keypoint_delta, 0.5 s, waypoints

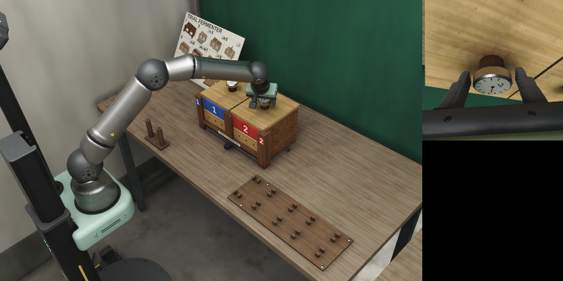R 117 1028 1367, 15 88 44, -95 0 32, 63. Base. Camera 1234, -6 66 75, 100 9 0

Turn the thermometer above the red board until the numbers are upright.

R501474504511504485487504497 B500500500
